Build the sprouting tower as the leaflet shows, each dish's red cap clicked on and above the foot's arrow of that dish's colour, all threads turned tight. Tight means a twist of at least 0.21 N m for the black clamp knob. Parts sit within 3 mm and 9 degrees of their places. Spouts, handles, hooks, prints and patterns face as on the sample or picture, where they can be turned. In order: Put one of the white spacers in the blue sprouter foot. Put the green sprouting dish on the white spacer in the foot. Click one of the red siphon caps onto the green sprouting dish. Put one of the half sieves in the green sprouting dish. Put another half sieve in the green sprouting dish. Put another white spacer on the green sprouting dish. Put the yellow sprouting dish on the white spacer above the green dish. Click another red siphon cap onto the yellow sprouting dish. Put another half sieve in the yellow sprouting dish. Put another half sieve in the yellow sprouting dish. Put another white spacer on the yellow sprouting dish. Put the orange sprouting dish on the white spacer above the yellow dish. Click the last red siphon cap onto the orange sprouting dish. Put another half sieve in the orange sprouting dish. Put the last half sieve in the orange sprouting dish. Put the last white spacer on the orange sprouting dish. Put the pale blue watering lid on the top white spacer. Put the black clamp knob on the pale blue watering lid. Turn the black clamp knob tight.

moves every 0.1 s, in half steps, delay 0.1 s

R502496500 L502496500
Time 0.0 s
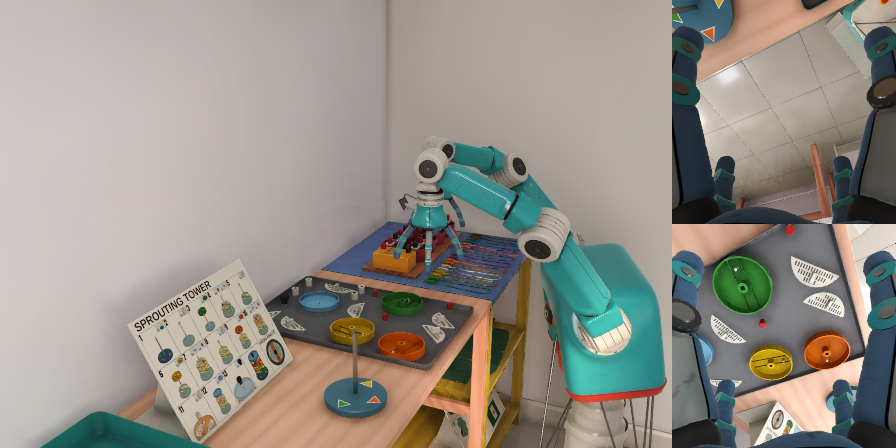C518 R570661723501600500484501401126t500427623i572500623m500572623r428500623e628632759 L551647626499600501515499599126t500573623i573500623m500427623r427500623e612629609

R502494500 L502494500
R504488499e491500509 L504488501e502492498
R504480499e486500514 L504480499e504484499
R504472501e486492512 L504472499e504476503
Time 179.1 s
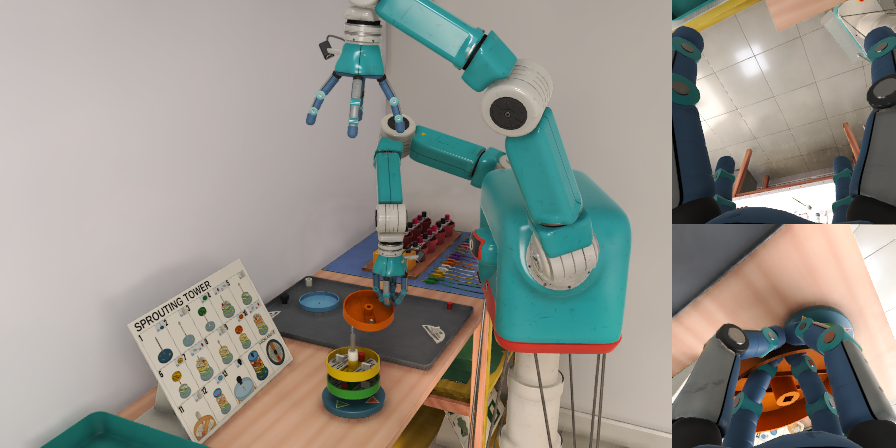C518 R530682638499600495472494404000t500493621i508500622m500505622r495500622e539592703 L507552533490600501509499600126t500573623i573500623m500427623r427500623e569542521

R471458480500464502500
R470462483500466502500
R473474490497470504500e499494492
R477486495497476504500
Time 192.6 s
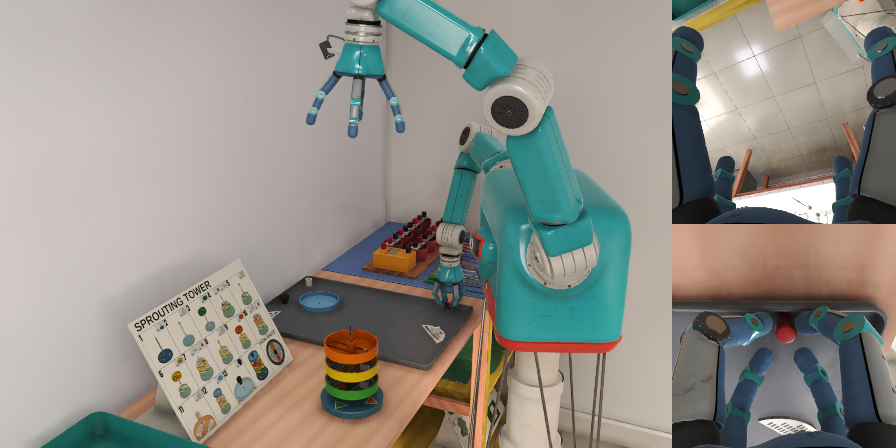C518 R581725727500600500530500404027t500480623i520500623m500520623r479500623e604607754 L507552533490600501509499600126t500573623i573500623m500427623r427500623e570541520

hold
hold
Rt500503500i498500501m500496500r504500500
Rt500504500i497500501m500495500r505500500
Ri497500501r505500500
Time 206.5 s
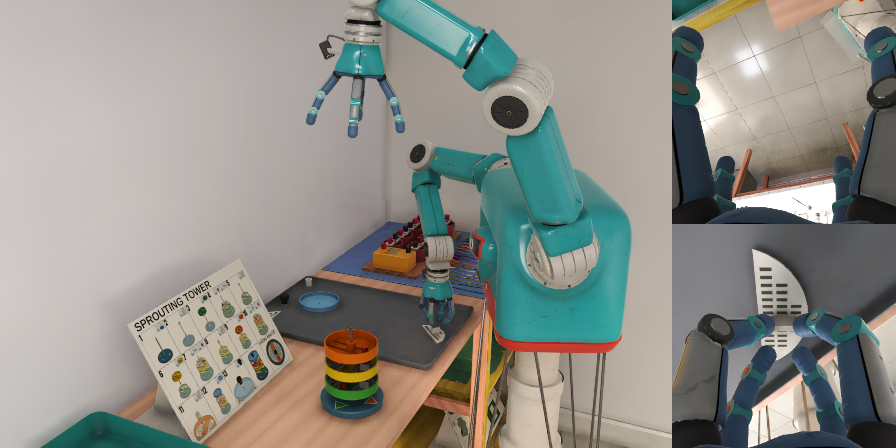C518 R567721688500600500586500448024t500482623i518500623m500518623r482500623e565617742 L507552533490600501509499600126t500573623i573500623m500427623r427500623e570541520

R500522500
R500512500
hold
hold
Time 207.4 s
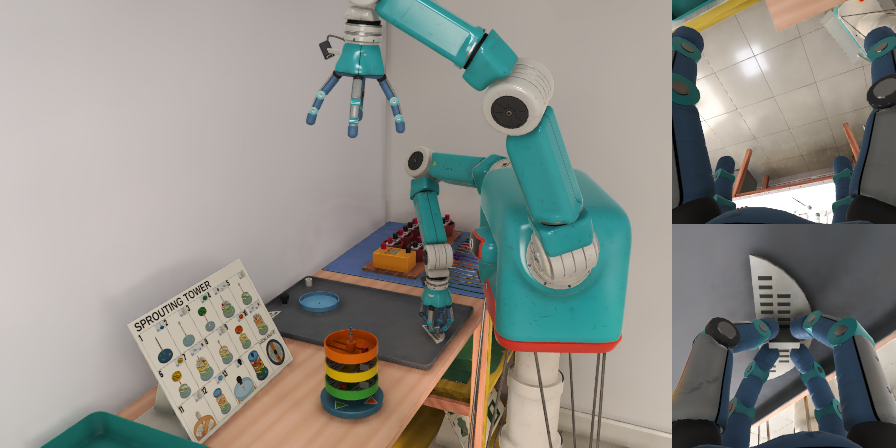C518 R567725688500600500586500448016t500486623i515500623m500515623r486500623e564621740 L507552533490600501509499600126t500573623i573500623m500427623r427500623e570541520

Ri495500500m500496500
Rt500500499i495500500m500496500r500500499
Rt500503499i497500499m500498499r505500498
Rt500508496i492500495m500492495r512500494
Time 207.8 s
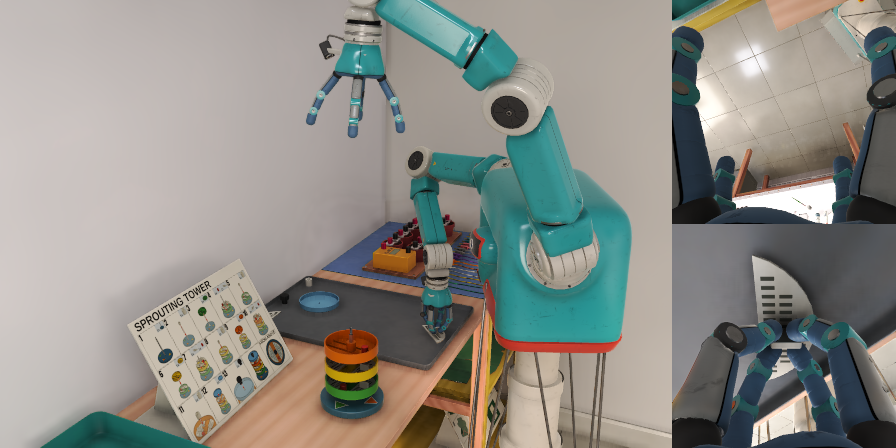C518 R567725688500600500586500448011t500488624i512500624m500512623r488500624e564621740 L507552533490600501509499600126t500573623i573500623m500427623r427500623e570541520

Rt500512494i487500492m500486492r518500491
Rt500513493i485500490m500485491r519500489
Ri486500491
hold
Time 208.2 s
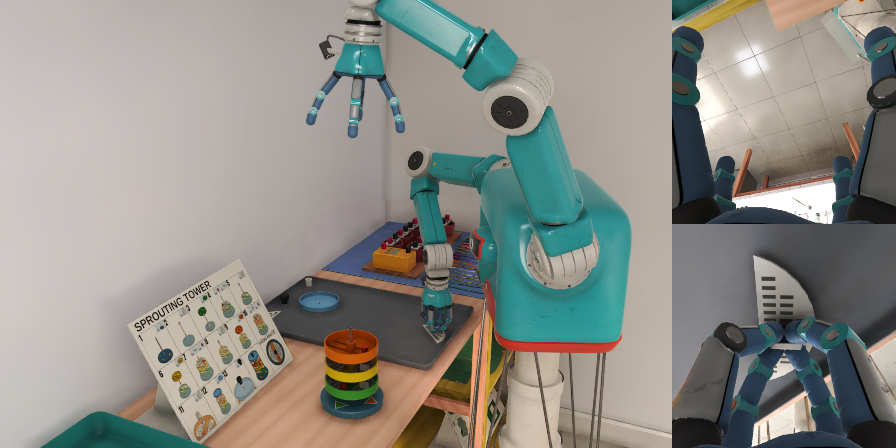C518 R567725688500600500586500448007t500490623i510500622m500511622r490500623e564621740 L507552533490600501509499600126t500573623i573500623m500427623r427500623e570541520

hold
R502484500
R500468498
R497448493500498500500
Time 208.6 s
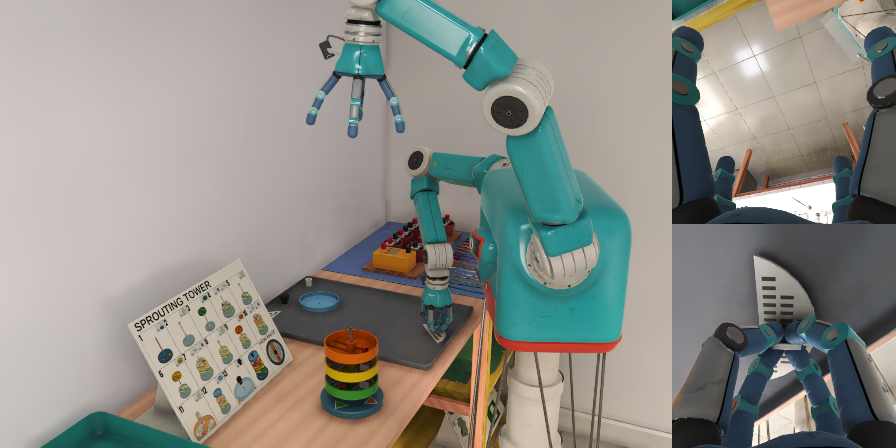C518 R567724688500600500586500448007t500490623i510500622m500510622r490500623e564620741 L507552533490600501509499600126t500573623i573500623m500427623r427500623e570541520

R490436484500496500500
R473442462500490500500
R458452439500482500500
R448458428500478500500
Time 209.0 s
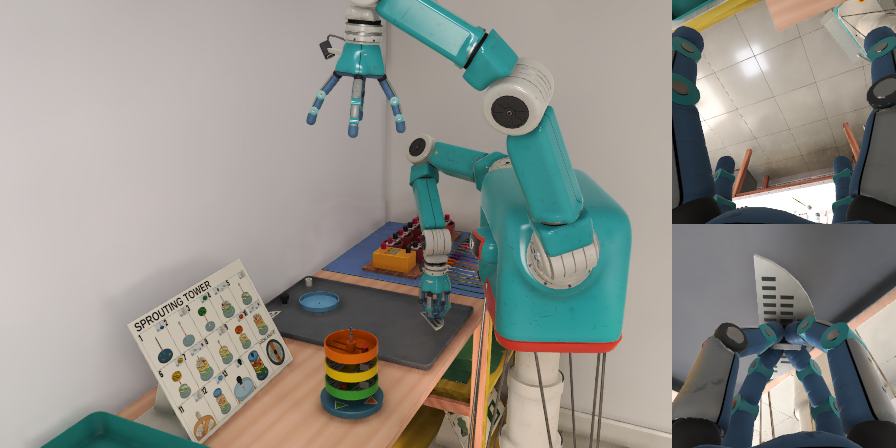C518 R564713684500600500588500452007t500490623i510500622m500510622r490500623e563612739 L507552533490600501509500600126t500573623i573500623m500427623r427500623e570541520

R443460423500478500500e430466427
R445460421500478500500
R445460421500478502500
R443460421500476502500
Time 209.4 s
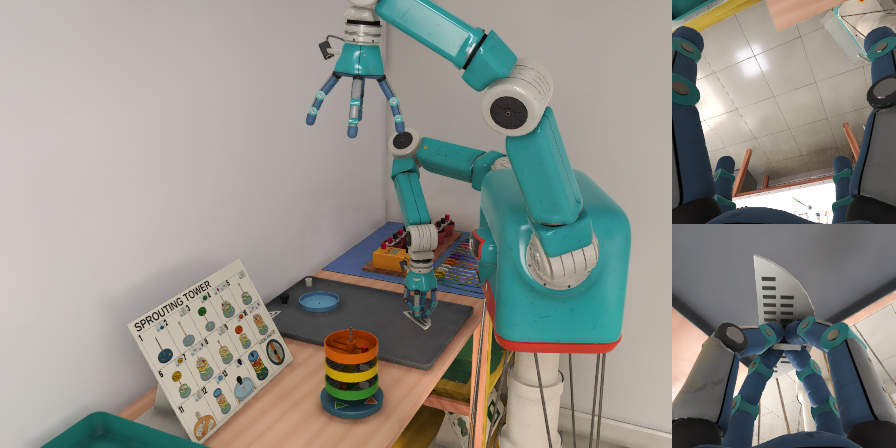C518 R552704668500600500594500467007t500490623i510500622m500510622r490500623e548605724 L507552533490600501509500600126t500573623i573500623m500427623r427500623e570541520

R443460421500476500500i487499493m499487493r517499490
R443458421500478500500
R445460421500478500500
R445460421500478500500
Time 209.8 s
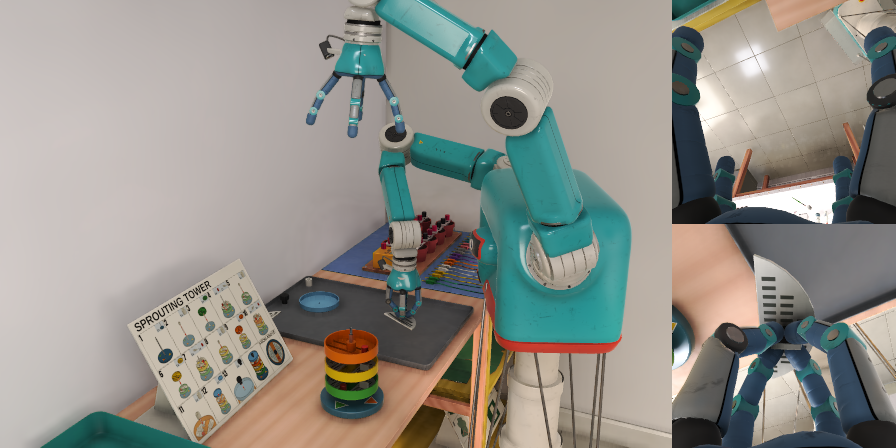C518 R539696651499600500599501484007t500490623i510500622m500510622r490500623e539599709 L507552533490600501509500600126t500573623i573500623m500427623r427500623e570541520

R445460423500478502500
R445460423498476502500
R445460421500476500500i487499492m499487492r518499489e487492439
R447462423500478500500i487499492m499487492r518499489e488496433
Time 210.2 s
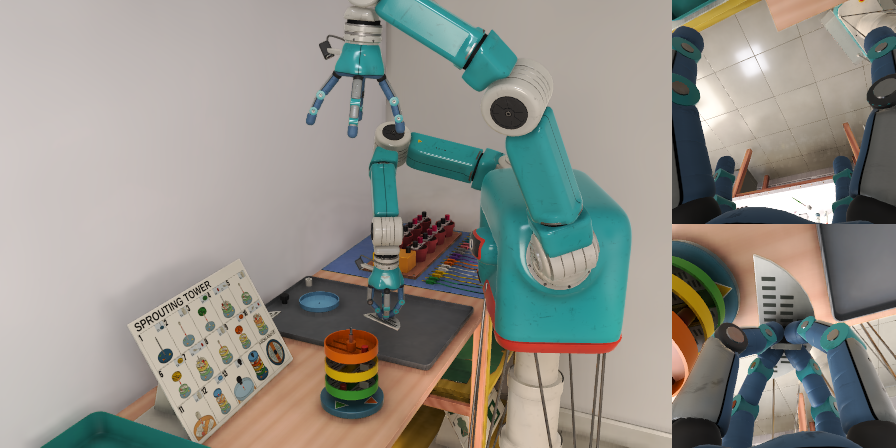C518 R526688633499600500600501502007t500490623i510500622m500510622r490500623e535596695 L507552533490600501509500600126t500573623i573500623m500427623r427500623e570541520

R448466426500480502500i487499492m499487492r518499489
R458482441500484502500i487499493m499487493r518499490
R468498455500488500500i487499493m499487493r518499490
R480512471i487499493m499487493r518499489
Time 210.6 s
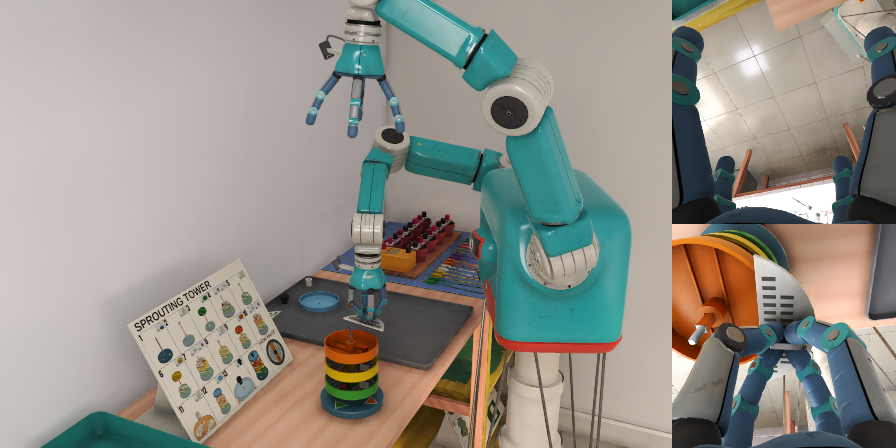C518 R515682618499600500599501516007t500490623i510500622m500510622r490500623e532597682 L507552532490600501509499600126t500573623i573500623m500427623r427500623e570541520

R488518484i487499492m499487493r518499489
R495514493i487499492m498487493r518499489
Ri487499492m498487493r518499489
R502498500500500502500i487499493m498487493r518499489
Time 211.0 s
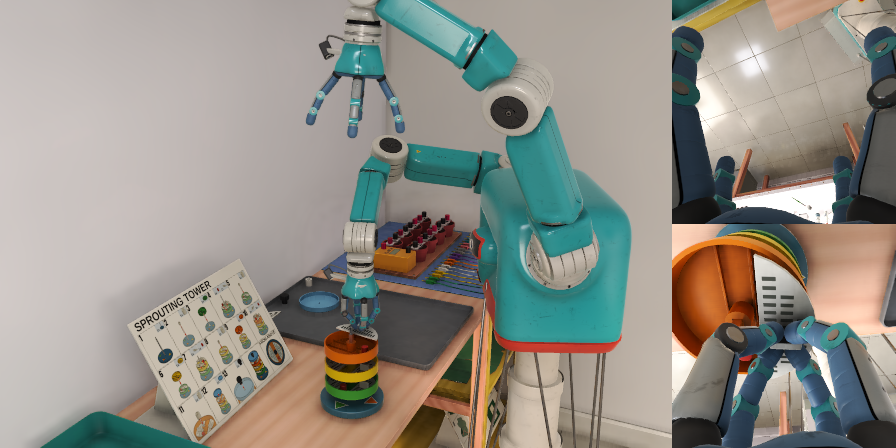C518 R512685614499600500598501519007t500490623i510500622m500511622r490500623e531601677 L507552532490600501509499600126t500573623i573500623m500427623r427500623e570541520

Ri487499493m498487493r518499489
R502496500i487498493m498487493r518499489
Ri487498493m498487493r518498489
R499504496500498500500i487498493m498487493r518498489
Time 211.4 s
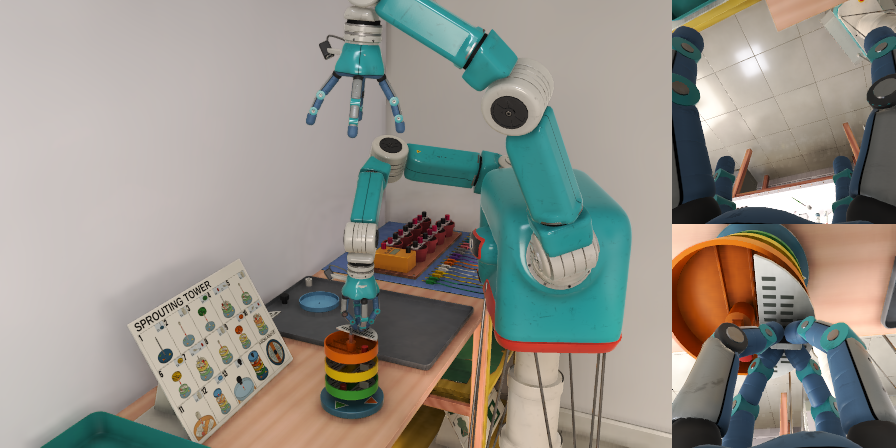C518 R512685614499600500598501519007t500490623i510500622m500511622r490500623e531601677 L507552533490600501509499600126t500573623i573500623m500427623r427500623e570541520

R495512493500498498500i487498493m498487493r518498489
R497520495500498498500i487498492m498487493r518498489
R500524500i487498492m498487493r518498489
R502522500i487498493m498487493r518498489e499510494
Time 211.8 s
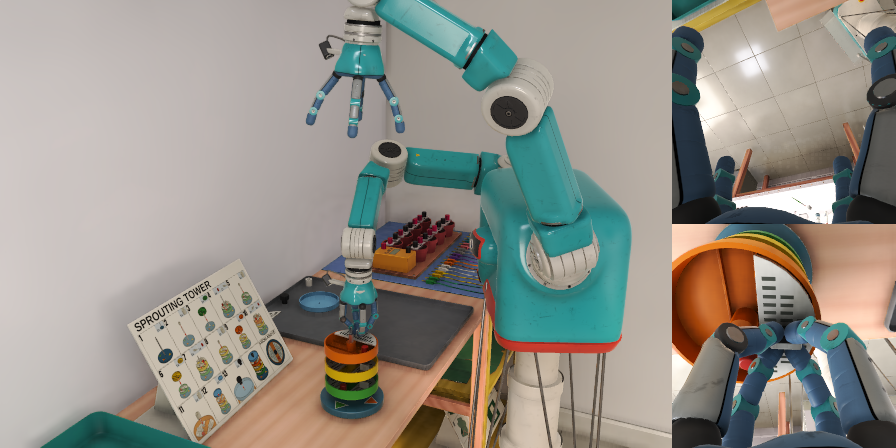C518 R511689613500600500598500520007t500490623i510500622m500511622r490500623e531604676 L507552532490600501509499600126t500573623i573500623m500427623r427500623e570541520

R502516500t500509495i490499495m499490495r514499492
R502508498t500503499i497500499m499497499r505500498
Rt500499500i501500500m500501500r499500500
Rt500498500i502500500m500502500r498500500
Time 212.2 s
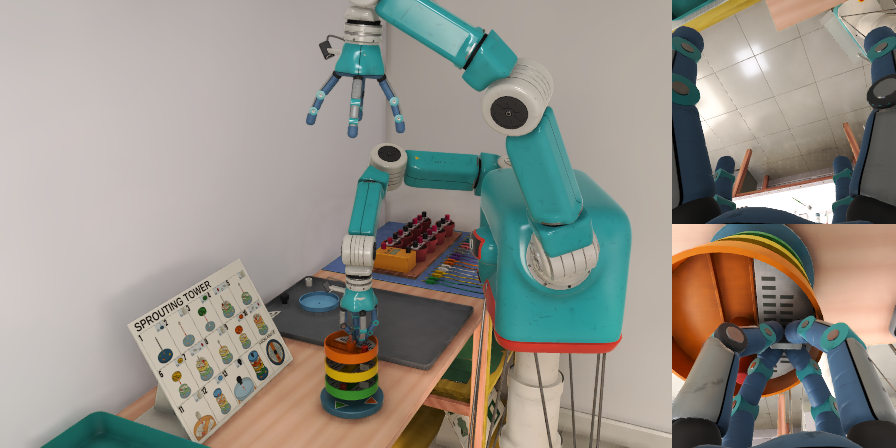C518 R511692613500600500598500520009t500489624i511500623m500511623r489500624e531606675 L507552532490600501509499600126t500573623i573500623m500427623r427500623e570541520

Rt500497499i503500499m500503499r497500499
Rt500496499i504500499m500504499r496500499
Rt500495499i506500500m500506500r494500499
Rt500496500m500505501
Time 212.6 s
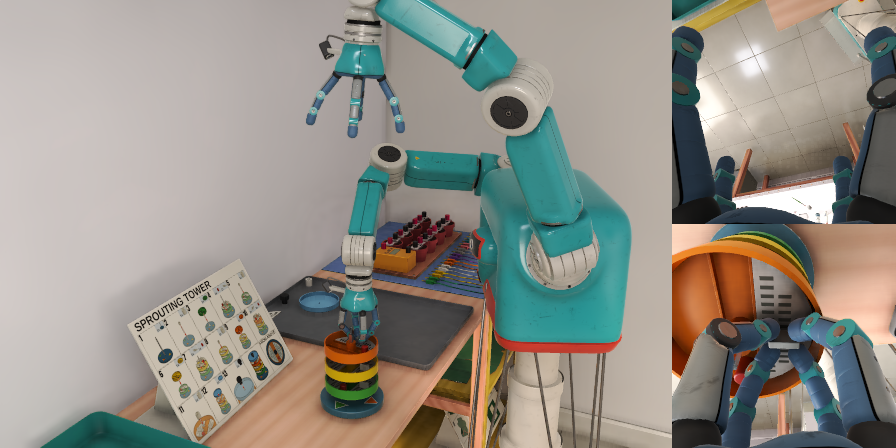C518 R511692613500600500598500520016t500486623i514500622m500515622r486500623e531606675 L507552533490600501509499600126t500573623i573500623m500427623r427500623e570541520

Ri502500501m500501501r497500500
R500494500m500500501
R500492500
R502492500r501500500
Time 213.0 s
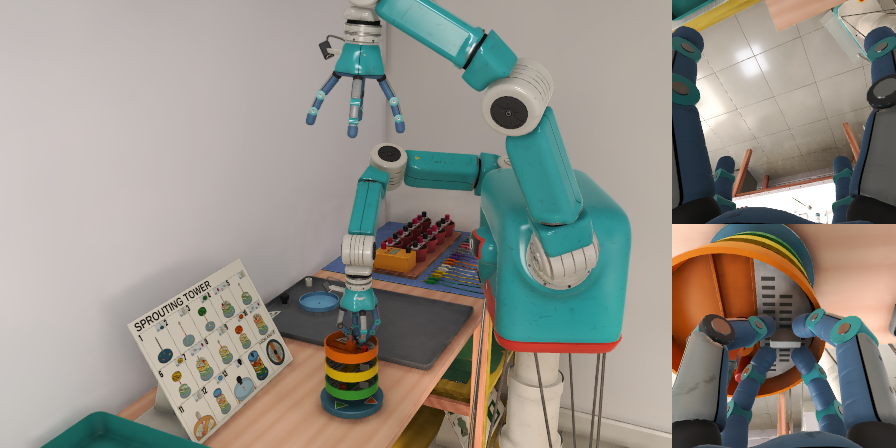C518 R511692613500600500598500520022t500482623i517500623m500517623r482500623e531606675 L507552533490600501509499600126t500573623i573500623m500427623r427500623e570541520

hold
hold
hold
R502484502
R505470507
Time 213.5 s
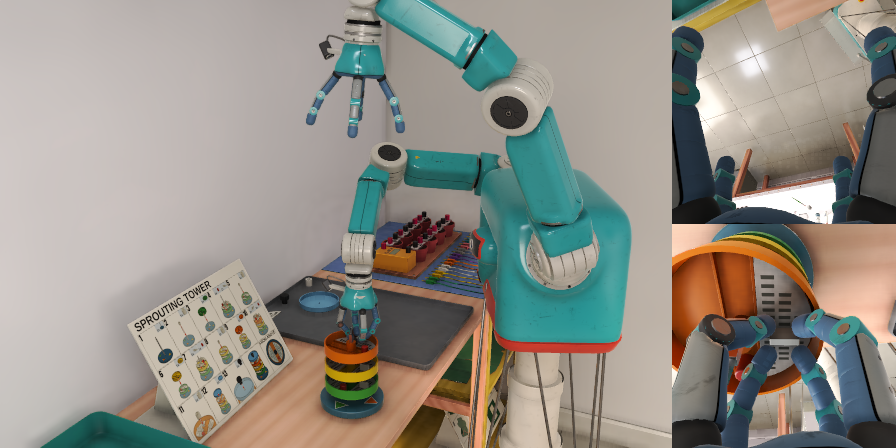C518 R511691613500600500598500520022t500482623i517500623m500517623r483500623e531605675 L507552533490600501509499600126t500573623i573500623m500427623r427500623e570541520

R512462518500502500500
R515462535500506500500i501500500r499500500
R512478556500514502500e509470550
R507496576502522502500e512474558
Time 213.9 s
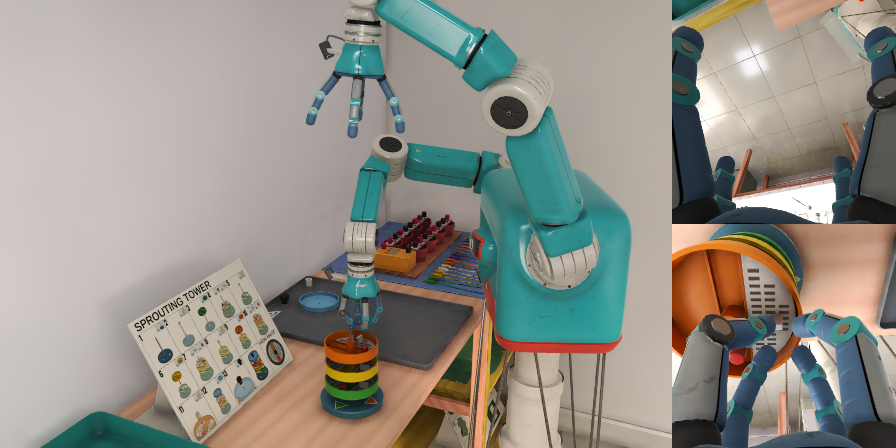C518 R513685617500600500598500518022t500482623i517500623m500517623r483500623e532600680 L507552532490600501509499600126t500573623i573500623m500427623r427500623e570541520

R505510590502530502500
R504518598504534503500
R504520600504536503500
R503518602504536503500
